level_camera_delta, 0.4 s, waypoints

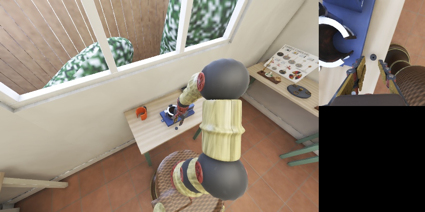R 153 814 442, 0 100 2, 73 1 -69, 35. Camera 923, 0 80 60, 100 0 0

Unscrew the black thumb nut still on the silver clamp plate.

R503426528500588501500
